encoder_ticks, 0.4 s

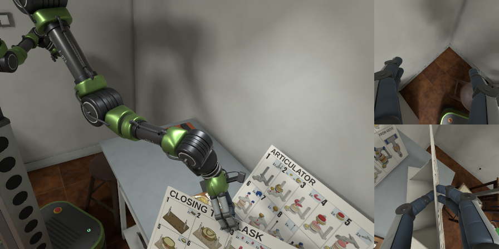R joints 96 33 66 21 -71 60, 4 -942 248, -36 -64 -68, -89 1 47, 0, tips 0 -8 144, 12 6 146, -12 7 146. L joints 30 10 90 45 -81 58, 611 415 182, 57 20 -80, 21 -97 -9, 126, tips 0 75 145, 12 -74 147, -12 -74 147. Torso joints 828. Base. Camera -459 -999 849, 75 36 -56, 48 -87 9
3140,2422,2802,2290,1239,2725,0,0,-8,144,12,6,146,-12,7,146,2386,2160,3069,2559,1122,2705,126,0,75,145,12,-74,147,-12,-74,147,828,0,0,2048

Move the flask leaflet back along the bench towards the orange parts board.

3179,2435,2832,2302,1190,2702,0,0,13,132,12,-8,138,-12,-10,137,2386,2159,3069,2559,1122,2705,126,0,75,145,12,-74,147,-12,-74,147,828,0,0,2048
